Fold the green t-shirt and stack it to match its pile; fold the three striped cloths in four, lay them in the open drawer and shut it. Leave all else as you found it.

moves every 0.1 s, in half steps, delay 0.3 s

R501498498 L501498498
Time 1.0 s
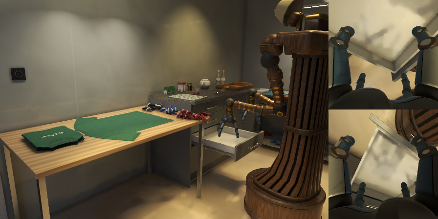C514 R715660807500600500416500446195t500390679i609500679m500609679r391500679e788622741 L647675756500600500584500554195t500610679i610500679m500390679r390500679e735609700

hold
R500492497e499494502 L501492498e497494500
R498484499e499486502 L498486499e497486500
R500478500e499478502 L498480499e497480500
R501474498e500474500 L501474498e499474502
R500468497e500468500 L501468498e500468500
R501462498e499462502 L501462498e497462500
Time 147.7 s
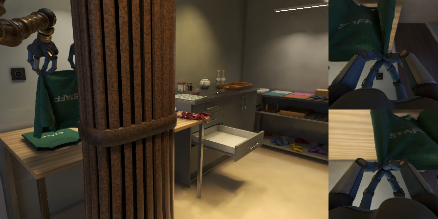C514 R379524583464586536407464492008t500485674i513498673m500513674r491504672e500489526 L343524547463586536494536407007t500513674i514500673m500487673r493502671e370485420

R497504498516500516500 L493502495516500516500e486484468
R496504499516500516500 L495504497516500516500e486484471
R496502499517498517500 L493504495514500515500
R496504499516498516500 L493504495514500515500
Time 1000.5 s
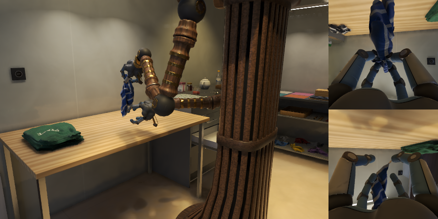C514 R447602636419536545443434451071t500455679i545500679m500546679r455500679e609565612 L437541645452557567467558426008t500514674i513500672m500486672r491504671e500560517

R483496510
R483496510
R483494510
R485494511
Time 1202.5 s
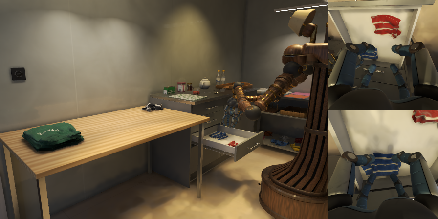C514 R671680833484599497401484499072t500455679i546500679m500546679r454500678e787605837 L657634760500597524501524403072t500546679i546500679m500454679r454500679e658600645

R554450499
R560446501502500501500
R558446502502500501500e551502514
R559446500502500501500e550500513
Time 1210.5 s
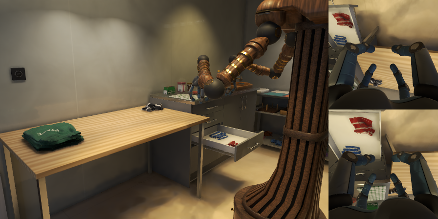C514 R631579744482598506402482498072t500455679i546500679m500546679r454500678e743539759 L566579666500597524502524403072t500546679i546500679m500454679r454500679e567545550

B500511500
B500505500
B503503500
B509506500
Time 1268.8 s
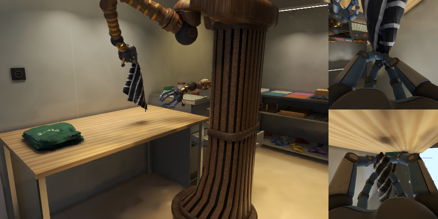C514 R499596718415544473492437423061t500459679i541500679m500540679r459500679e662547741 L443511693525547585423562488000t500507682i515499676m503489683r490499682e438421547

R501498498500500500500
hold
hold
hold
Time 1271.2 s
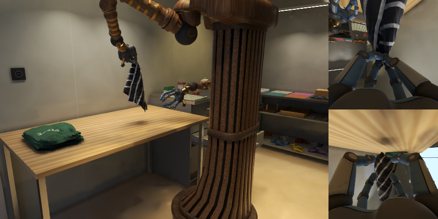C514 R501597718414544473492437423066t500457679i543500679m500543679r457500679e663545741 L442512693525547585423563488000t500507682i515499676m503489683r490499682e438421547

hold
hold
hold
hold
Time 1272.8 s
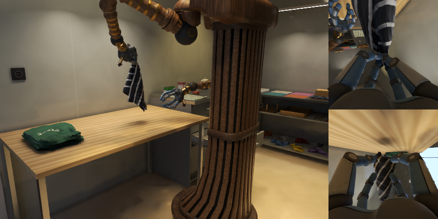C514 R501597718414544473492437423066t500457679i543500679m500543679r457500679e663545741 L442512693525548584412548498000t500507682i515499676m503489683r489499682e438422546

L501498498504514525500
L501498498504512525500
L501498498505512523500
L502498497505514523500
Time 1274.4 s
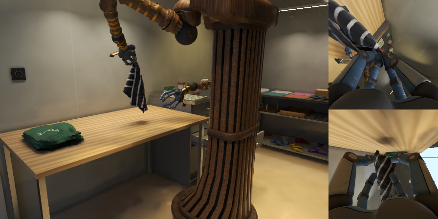C514 R501597718414544473492437423066t500457679i543500679m500543679r457500679e663545741 L441511692521553582413472540000t500507682i515499676m503490683r490498682e438424543

L503498500506516526500
L502498497506516526500
L502498497507516525500
L501498498505516523500
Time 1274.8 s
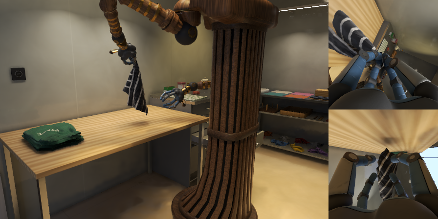C514 R501597718414544473492437423066t500457679i543500679m500543679r457500679e663545741 L441511692521554582428452550000t500507682i515499676m503490683r490498682e438424543

L501498498504516525500
L501496498506516526500
L502498497506516526500
L502498497506516526500
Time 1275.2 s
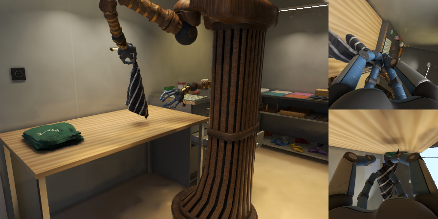C514 R501597718414544473492437423066t500457679i543500679m500543679r457500679e663545741 L441512692520554581445437556000t500507682i515499676m503490683r489499682e438426542

L501498498506516526500
L501498498504516525500
L503498500504516525500
L503498500506516526500
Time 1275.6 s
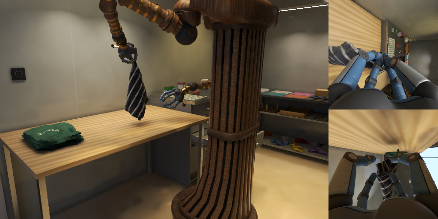C514 R501597718414544473492437423066t500457679i543500679m500543679r457500679e663545741 L441511692519555581467426558000t500507682i514498676m503490683r490499682e438427541

L502498497506516526500
L502498497506516526500e497502500
L502498497507516525500
L501498498505514523500
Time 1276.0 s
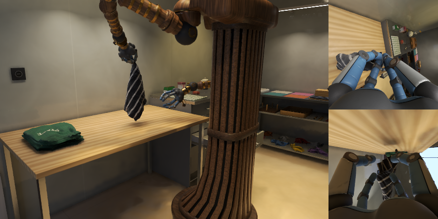C514 R501597718414544473492437423066t500457679i543500679m500543679r457500679e663545741 L441511692518556581487420558000t500507682i514498676m503490683r490499682e438427541

L501498498502510514500
hold
L503498500500500500500
hold
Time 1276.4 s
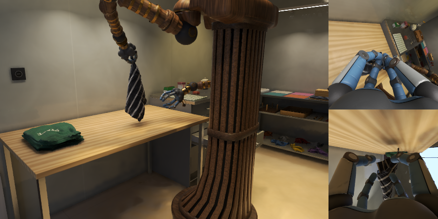C514 R501597718414544473492437423066t500457679i543500679m500543679r457500679e663545741 L441511691517556581511417555000t500507682i514498676m503490683r490498682e438428539

hold
hold
hold
hold
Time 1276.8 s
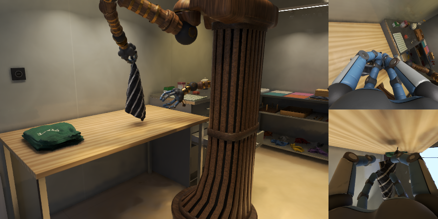C514 R501597718414544473492437423066t500457679i543500679m500543679r457500679e663545741 L441511691518556581512417554000t500507682i514498676m503490683r490498682e438428540

hold
hold
hold
hold
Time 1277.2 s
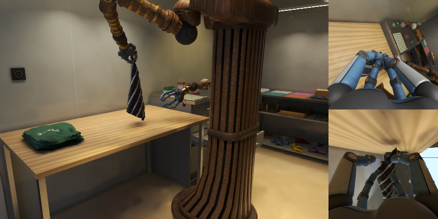C514 R501597718414544473492437423066t500457679i543500679m500543679r457500679e663545741 L441511691518556581512417555000t500507682i514498676m503489683r490498682e438428540

hold
hold
hold
hold
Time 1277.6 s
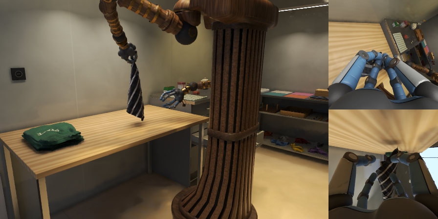C514 R501597718414544473492437423066t500457679i543500679m500543679r457500679e663545741 L441511691518556581512417555000t500507682i514498676m503489683r490498682e438428540

hold
hold
hold
hold
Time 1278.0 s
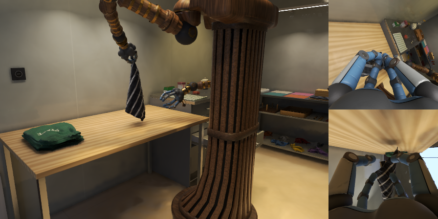C514 R501597718414544473492437423066t500457679i543500679m500543679r457500679e663545741 L441511691518556581512417555000t500507682i514498676m503489683r490498682e438428540

hold
hold
hold
hold
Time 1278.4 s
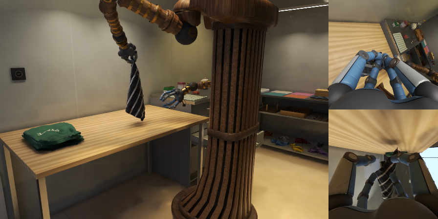C514 R501597718414544473492437423066t500457679i543500679m500543679r457500679e663545741 L441511691518556581512417555000t500507682i514498676m503489683r490498682e438428540

hold
hold
hold
hold
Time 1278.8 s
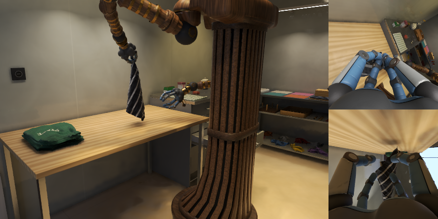C514 R501597718414544473492437423066t500457679i543500679m500543679r457500679e663545741 L441511691518556581512417555000t500507682i514498676m503489683r490498682e438428540

hold
hold
hold
hold
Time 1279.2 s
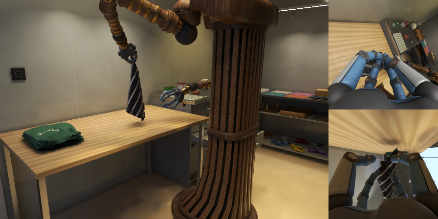C514 R501597718414544473492437423066t500457679i543500679m500543679r457500679e663545741 L441511691518556581512417555000t500507682i514498676m503489683r490498682e438428540

hold
hold
L501498498503506510500
L501498498506514516500
L502498497504516518500
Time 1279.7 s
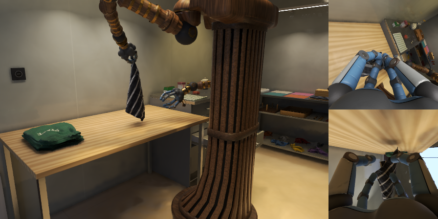C514 R501597718414544473492437423066t500457679i543500679m500543679r457500679e663545741 L441511691518556581512417555000t500507682i514498676m503489683r490498682e438428540

L501498498504516518500
L503498500504516518500
L503498500504516518500
L503498500506516519500
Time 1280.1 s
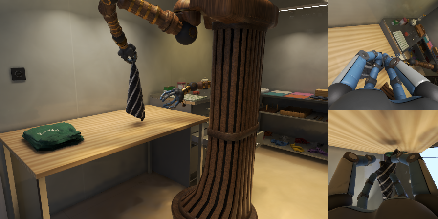C514 R501597718414544473492437423066t500457679i543500679m500543679r457500679e663545741 L441511691519555581522417551000t500507682i514498676m503489683r490498682e437432538

L503498500506516519500
L503498500504516518500
L503496500504516518500m497554454
L503498500506516516500
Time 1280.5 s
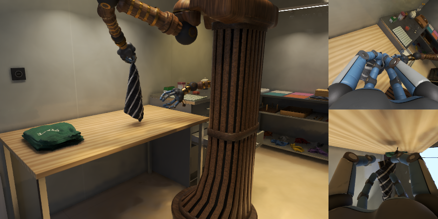C514 R501597718414544473492437423066t500457679i543500679m500543679r457500679e663545741 L440511691521555581542420544000t500507682i514498676m503489683r490498682e436436537

L503498500506516516500
L501496498504516518500
L503498500504514518500e496512499
L504498498504514518500
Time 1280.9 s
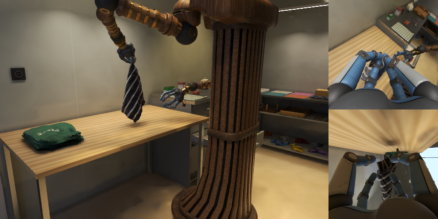C514 R501597718414544473492437423066t500457679i543500679m500543679r457500679e663545741 L441511691523555580556425536000t500506682i514498676m503489683r490498682e434442535

L504498498506516519500
L503496500506516519500
L503498500507516517500
L500498500507516517500
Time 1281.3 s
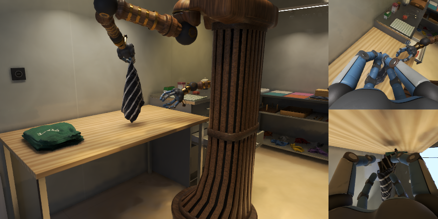C514 R501597718414544473492437423066t500457679i543500679m500543679r457500679e663545741 L441511691525556579570433525000t500506682i514498676m504489683r490497681e434446535

L501498498506516516500
L503496500506516516500
L504498501507516517500
L503498500507516517500
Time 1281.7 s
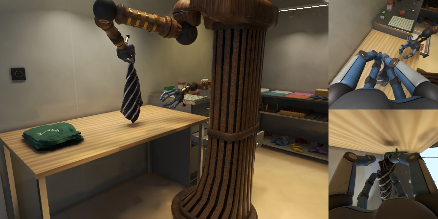C514 R501597718414544473492437423066t500457679i543500679m500543679r457500679e663545741 L441511691527555579582443512000t500506682i514498676m504489683r491497681e433453534

L503496500507514517500
L503498500507516517500
L503498500507516517500e494522508
L503496500507516517500
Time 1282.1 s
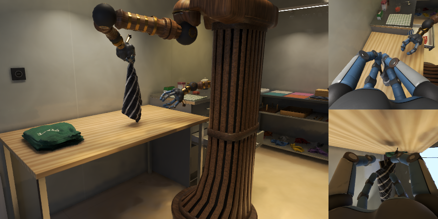C514 R501597718414544473492437423066t500457679i543500679m500543679r457500679e663545741 L441511691530555578589454498000t500506682i514498676m504489683r491497681e432459533

L503496500507516517500
R503500500 L503498500506516516500
L503498500507516517500
L503498500506514519500
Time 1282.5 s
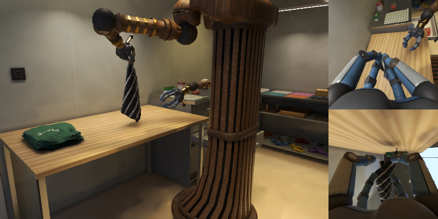C514 R501596718414544473492437423066t500457679i543500679m500543679r457500679e663545741 L441510691532555577593467485000t500506682i514498676m505489683r491497681e431464533

L501498498506514516500
L504498498503510510500
L503498500
hold
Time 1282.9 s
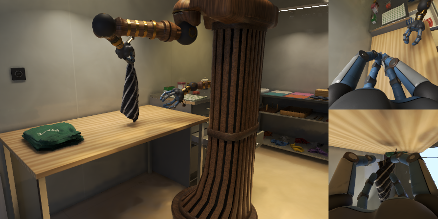C514 R501597718414544473492437423066t500457679i543500679m500543679r457500679e663545741 L441510691533556576594481472000t500506682i514498676m505489683r491497681e430469534

hold
hold
hold
hold
